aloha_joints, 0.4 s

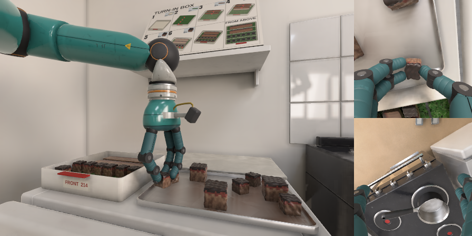R joints 133 76 -61 106 125 -115 -19, 390 -204 1168, 0 0 -100, 0 100 0, 126, tips 0 -75 146, 12 74 147, -12 74 147. L joints 87 103 -64 128 -81 79 -123, 388 340 896, 0 -1 -100, -99 -17 0, 18, tips 0 17 145, 12 -18 146, -12 -17 146. Torso joints 406. Base. Head 46 0. Camera 162 65 1007, 70 72 0, 72 -70 0
[1.516, 1.791, -1.109, 2.227, -1.406, 1.387, -2.142, 0.14, 0.000, 0.017, 0.145, 0.012, -0.018, 0.146, -0.012, -0.017, 0.146, 2.323, 1.333, -1.061, 1.845, 2.188, -2.009, -0.337, 1.00, 0.000, -0.075, 0.146, 0.012, 0.074, 0.147, -0.012, 0.074, 0.147, 0.406, 0.000, 0.000, 0.000, 0.801, 0.000]

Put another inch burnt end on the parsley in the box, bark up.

[1.512, 2.009, -1.081, 2.238, -1.278, 1.392, -2.252, 0.02, 0.000, 0.015, 0.144, 0.012, -0.017, 0.146, -0.012, -0.015, 0.146, 2.323, 1.334, -1.061, 1.846, 2.188, -2.008, -0.337, 1.00, 0.000, -0.075, 0.146, 0.012, 0.074, 0.147, -0.012, 0.074, 0.147, 0.406, 0.000, 0.000, 0.000, 0.801, 0.002]
